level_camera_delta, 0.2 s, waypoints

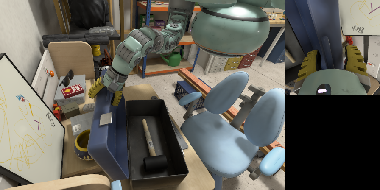R -120 353 409, -48 87 -13, -86 -50 -10, 59. Camera 649, 4 63 78, 100 -6 0

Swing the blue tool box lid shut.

R500502499500500499504
